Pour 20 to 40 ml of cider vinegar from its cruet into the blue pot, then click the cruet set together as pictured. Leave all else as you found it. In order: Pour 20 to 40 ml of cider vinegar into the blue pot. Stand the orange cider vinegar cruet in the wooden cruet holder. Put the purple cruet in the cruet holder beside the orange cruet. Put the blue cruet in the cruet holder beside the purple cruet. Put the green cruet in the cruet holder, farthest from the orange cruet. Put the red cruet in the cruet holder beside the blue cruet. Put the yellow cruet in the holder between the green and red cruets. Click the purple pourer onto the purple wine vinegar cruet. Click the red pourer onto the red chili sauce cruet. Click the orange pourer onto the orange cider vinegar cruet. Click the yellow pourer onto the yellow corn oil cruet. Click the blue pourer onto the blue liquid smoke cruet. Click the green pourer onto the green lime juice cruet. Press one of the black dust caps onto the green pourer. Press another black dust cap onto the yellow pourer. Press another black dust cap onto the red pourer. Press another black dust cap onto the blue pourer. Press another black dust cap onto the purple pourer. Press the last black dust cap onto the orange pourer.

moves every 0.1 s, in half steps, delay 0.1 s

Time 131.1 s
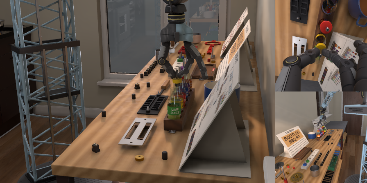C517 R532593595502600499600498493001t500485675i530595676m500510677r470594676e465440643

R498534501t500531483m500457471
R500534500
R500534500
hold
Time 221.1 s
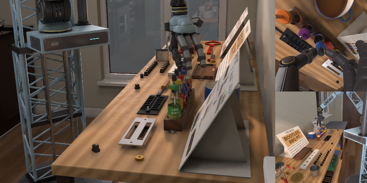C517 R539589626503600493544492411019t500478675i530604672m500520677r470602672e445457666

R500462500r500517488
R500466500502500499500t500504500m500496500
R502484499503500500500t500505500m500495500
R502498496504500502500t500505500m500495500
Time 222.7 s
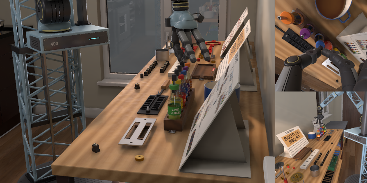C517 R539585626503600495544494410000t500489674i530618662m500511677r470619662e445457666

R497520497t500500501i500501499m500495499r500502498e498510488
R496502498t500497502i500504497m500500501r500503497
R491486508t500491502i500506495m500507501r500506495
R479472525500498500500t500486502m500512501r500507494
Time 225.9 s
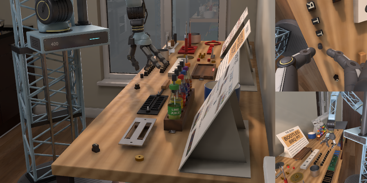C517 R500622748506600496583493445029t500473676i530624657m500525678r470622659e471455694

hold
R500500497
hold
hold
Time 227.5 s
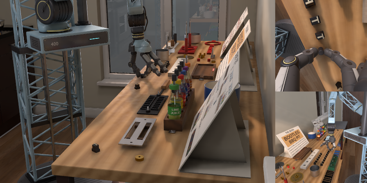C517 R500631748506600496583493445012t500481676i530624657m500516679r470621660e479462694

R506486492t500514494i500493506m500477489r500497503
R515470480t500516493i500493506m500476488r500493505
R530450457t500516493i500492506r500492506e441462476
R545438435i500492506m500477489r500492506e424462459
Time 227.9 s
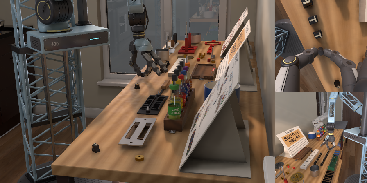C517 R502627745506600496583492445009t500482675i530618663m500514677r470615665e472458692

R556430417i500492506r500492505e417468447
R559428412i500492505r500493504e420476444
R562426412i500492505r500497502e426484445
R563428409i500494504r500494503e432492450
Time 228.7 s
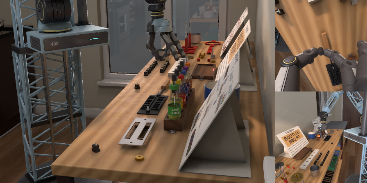C517 R526598711506600496583493445009t500482675i530600674m500514677r470601674e445452672

R557434403i500496502e470512467
R554438399i500497501r500497501e476516468
R548442392e480518467
R542450387i500498501r500497501e482522466
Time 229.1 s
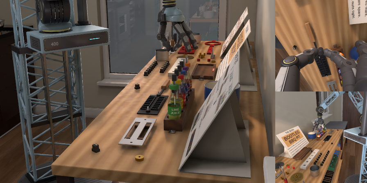C517 R538585691506600496583493445009t500482675i530597675m500514677r470597676e439455664

R534460381e483524464
R523470377497500500500e483526464
R509484373e481528461
R498496372e478530461
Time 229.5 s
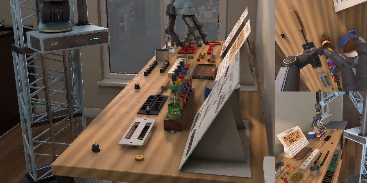C517 R544577667506600496583493445009t500482675i530596676m500514677r470595676e435461657

R494504386e481530464
R495508406
R497518443
R500526474
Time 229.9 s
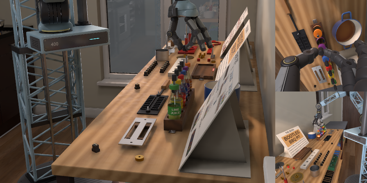C517 R543578645506600496583493445009t500482675i530596676m500514677r470595676e432466650

R501520494
R500508500
hold
hold
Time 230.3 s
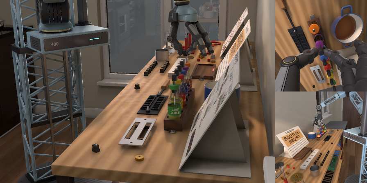C517 R543581643506600496583493445009t500482675i530596676m500514677r470595676e432467650

R497504497
R495510494
R494514489
R495516491
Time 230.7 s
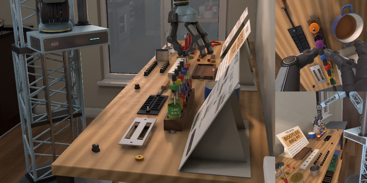C517 R543582642506600495583492445009t500482675i530596676m500514677r470595676e432468649

R498514494
R497512497
hold
hold
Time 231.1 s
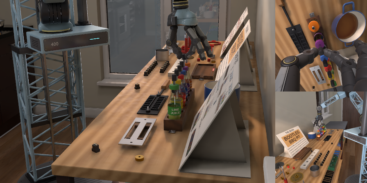C517 R542585641506600495583492445009t500482675i530596676m500514677r470595676e432469648

R500500500
hold
R500502500t500514494i500499500m500479490
R501514502t500513495m500481492e501510492
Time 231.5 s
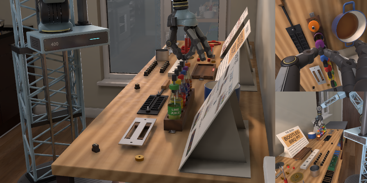C517 R542585641506600495583492445009t500482675i530596676m500514677r470595676e432469648

R500524503t500509497m500486495
R500520503t500503499i500501500m500495498
Rt500499500m500500499
R500502500m500500499
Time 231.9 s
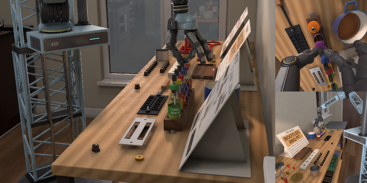C517 R542588642506600495583492445010t500482675i530595676m500515678r470595676e433470647

Rt500499500m500500499
Rt500499500
Rt500497500m500502500
Rt500496500m500503501
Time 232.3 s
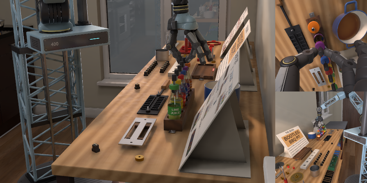C517 R542589642506600495583492445013t500480675i530596676m500517677r470595676e433470647

hold
Rt500498500i500511494m500503500r500511494
R500496500t500500501i500529480m500500501r500530481
R500480500t500503501m500496501
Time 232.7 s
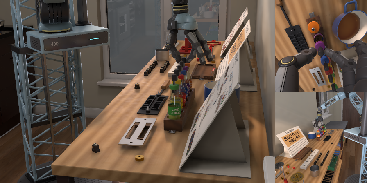C517 R542589642506600495583492445020t500476675i530601674m500519677r470600674e433470647

R500462500m500496501r500519486
R500466500501500502500t500505500m500494500
R501484502503500503500t500505500m500494500
R503498500503500503500t500505500m500494500
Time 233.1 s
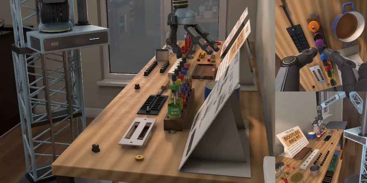C517 R542583642506600496583493445011t500480676i530624657m500515678r470622659e432468648

R503500500t500505500m500494500
R501502502501500502500t500505500m500494499
R500510500t500505500
R500520500t500505500
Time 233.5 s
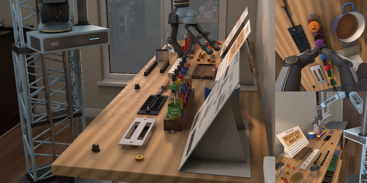C517 R543583642504600497583495445000t500485676i530624657m500508678r470622660e433469648

R500524500t500505500m500499500
R498534501t500515493i500498502m500477488r500501499e507518489
R499540498t500529483i500495504m500456470r500498502e507520486
R499540498t500539472i500493506m500443451r500494505e507518489
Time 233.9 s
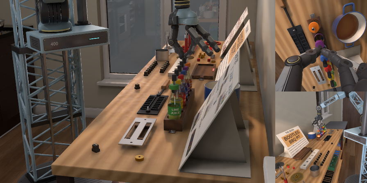C517 R543584642505600497583494445000t500488675i530624657m500508677r470621660e434470647

Rt500537475i500492506r500492506e508516491
Ri500492506r500491506
Ri500492506m500443452r500493505
R499536498t500535476i500493504m500444453r500495504
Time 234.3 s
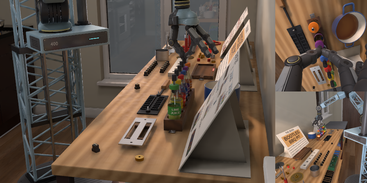C517 R543584642505600496583494445000t500491674i530614665m500508677r470611668e434470647

R499522498t500525485i500499500m500456469r500501500
R500504500t500509496i500509494m500480490r500509493
R506486511501504502500t500493502i500514490m500505500r500509493
R515470527500508500500t500487502i500511492m500512501
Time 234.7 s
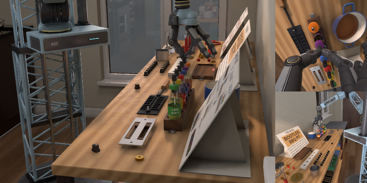C517 R544584642504600497583495444000t500489674i530619662m500508677r470614666e434469648

R536466559500514500500t500485502i500506495m500516502r500506495e530482527
R553478586500520500500t500487501m500514501e552486535
R565496604500528500500r500505496e570488543
R563504614499536498500m500504500r500505496e575486552
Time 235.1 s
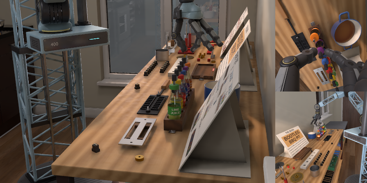C517 R551579655504600497576495435023t500476676i530624657m500523678r470616664e443466655

R551514621499540498500r500505496e573488557
R540526623499542498500r500505496e568488558
R527538623500544500500r500505496
R517544627500546500500
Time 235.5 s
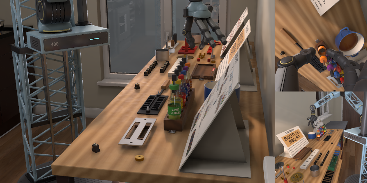C517 R561583679503600495554494416028t500473676i530624657m500525678r470621660e458464667

R508550626500546497500e558492564
R502552625500548497500e555494563
R496556620499548498500e556498565
R491558621500548500500e557500569
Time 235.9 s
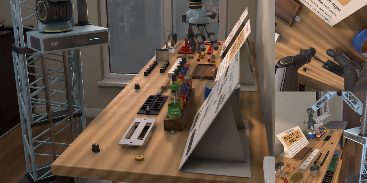C517 R562593705501600494523494403028t500473676i530624657m500525678r470625657e470462681

R490560620500546500500e557506569
R489560618500544500500e556510571
R489560618499540498500e557514572
R489560618499536498500e556518573
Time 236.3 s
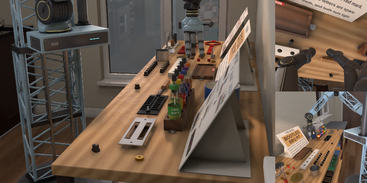C517 R560606729498600493491493401028t500473676i530624657m500525678r470625657e482464696

R489558615500532500500e554520572
R490558604502526499500e550524567
R493550576502518499500e539524551
R496540545500510500500e528522531
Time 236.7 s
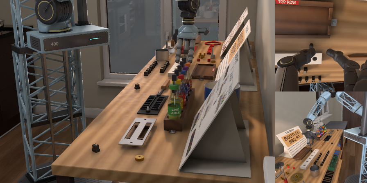C517 R558618751497600493471492405028t500473676i530624657m500525678r470625657e492469709

R498522520
hold
R499500498
hold
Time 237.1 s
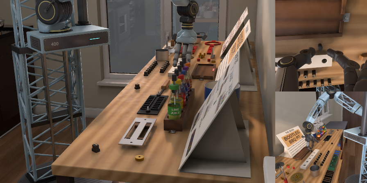C517 R558622755497600493468492406028t500473676i530624657m500525678r470625657e494471711

hold
hold
R497512500
R497526500t500502500m500498500
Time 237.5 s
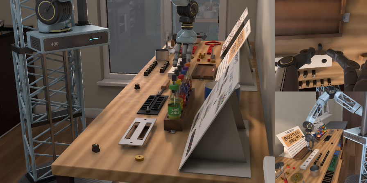C517 R558622755497600493468492406028t500473676i530624657m500525678r470625657e494471711

R497534500t500505500m500495500
R498532501
R500528500t500505500m500495500
R500524500t500505500m500495500
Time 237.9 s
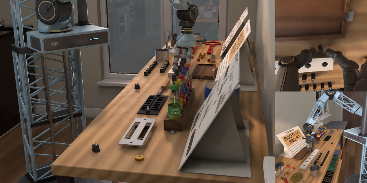C517 R557628755497600493468492406020t500477676i530624657m500521678r470625657e497475712

R500516500t500505500m500495500
Rt500505500m500495500
Rt500499500m500499500
Rt500505498i500498502m500490496r500497502
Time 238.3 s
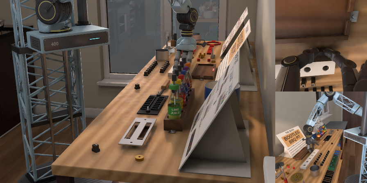C517 R557631755497600493468492406012t500481676i530624657m500517679r470625657e498476713

R499498498t500511495i500493506m500481491r500493506
R498486491t500517493m500475488r500493506
R496468477500496500500i500492506r500492506e479482478
R495450450500492500500i500492506r500492506e464470457
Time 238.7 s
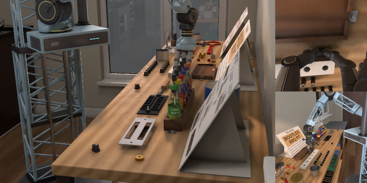C517 R557629754497600493468492406009t500482675i530618662m500514677r470618662e496474711

R492440421500486500500i500492506r500492506e450462443
R491432401500482500500i500492505r500492505e440458433
R489430395500478500500i500492505r500492505e433460431
R489428392500474500500i500492505r500492505e431462432
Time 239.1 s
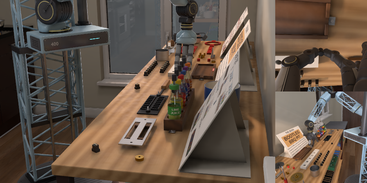C517 R556617738498600493478492403009t500483675i530609669m500515677r470608669e484465698

R489430392498472501500i500492505r500492505e429466437
R489430392500472503500i500493504r500493504
R489432392500470503500
R490430391500470500500
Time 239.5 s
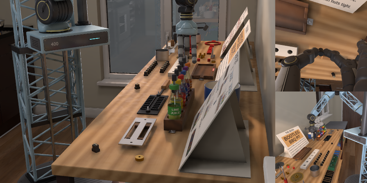C517 R554603716499600492498492400009t500483675i530600674m500515677r470600675e470459686

R489430392500470500500e428480448
R489430392498470501500i500498501r500498500e431486448
R489432392500470503500
R490434391498472501500r500498501
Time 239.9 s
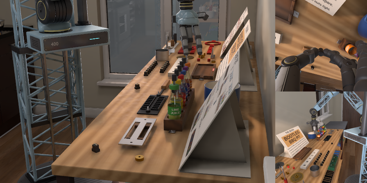C517 R552588694501600492520492402009t500483675i530598675m500515677r470597675e455455676

R489436390500474500500r500498501
R488442388500476500500e446502459
R488454388498478501500e453510456
R491482404498484501500
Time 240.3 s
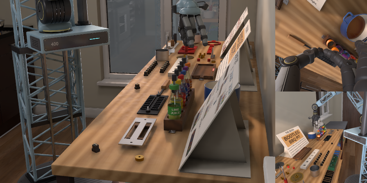C517 R550576672503600493537492408009t500483675i530597676m500515677r470595676e444455668

R494510427500488500500
R497534459
R499540480
R499528498498500501500
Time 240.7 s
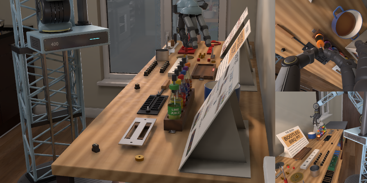C517 R549578658503600493544493411008t500483675i530597676m500515677r470595676e442459662

R500512503
hold
hold
R499504498
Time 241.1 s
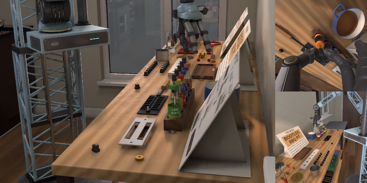C517 R548581659502600493544492411008t500483675i530597676m500515677r470595676e443459663

R497510497
R495516494
R495516494
R493514495
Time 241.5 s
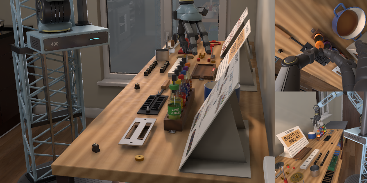C517 R548583658502600493544492411008t500483675i530597676m500515677r470595676e444460662

R495512497
hold
hold
hold
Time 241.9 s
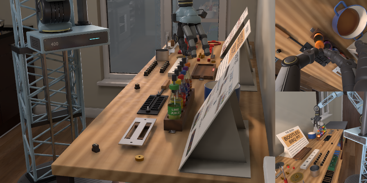C517 R547585657502600493544492411008t500483675i530597676m500515677r470595676e444460661

hold
hold
hold
R501514502t500508497m500488495e505510491
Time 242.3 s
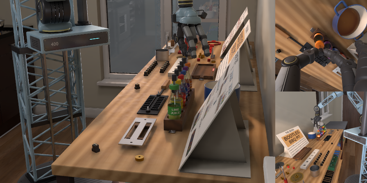C517 R547585657502600493544492411008t500483675i530597676m500515677r470595676e444460661

R501524502t500499500m500499500
R501522502m500501500
Rt500499500
hold
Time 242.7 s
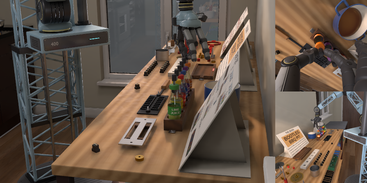C517 R548589657502600493544492411012t500481675i530597676m500517678r470595676e445462660

Rt500499500m500500499
Rt500496500m500503500
Rm500504500
Rm500503500
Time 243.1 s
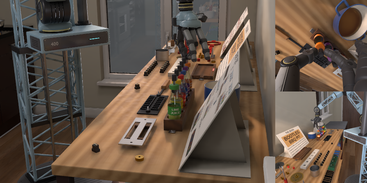C517 R547588658502600493544492411016t500479675i530597676m500518677r470595676e445462660

R500496500t500501501i500527481m500499501r500530481
R500480500t500504501m500496501
R500464500
R499468498501500502500t500505500i500509493m500495500
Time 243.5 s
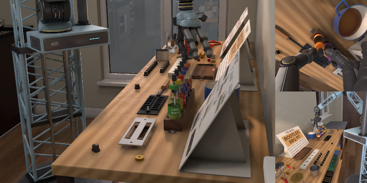C517 R548586658502600493544492411015t500479676i530619661m500518678r470620661e444460661

R497486497504500502500t500506500m500494500
R499498496t500506500m500494500
R499498496503500500500t500506500m500494500
R499502498t500506500m500494500
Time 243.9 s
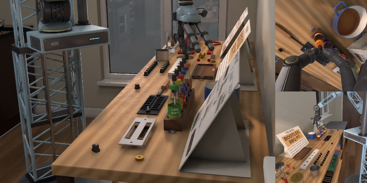C517 R547583657502600494544494410003t500485676i530625657m500512679r470624657e443461661

R500510500502500499500t500504498i500499501m500493497
R500518500t500517492i500496503m500474486r500497503
R500524500t500531482i500493506m500455468r500494505
R500532500t500540472i500493506m500444451r500493506e508518488
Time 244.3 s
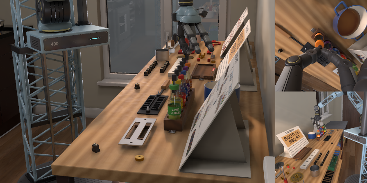C517 R547584657503600495544494410000t500490675i530621660m500508677r470622659e443461660

R499538498i500492506m500444452r500492506
R499538498t500539474i500492506r500492506
Ri500492506r500492506
Rt500538474i500492505r500492505
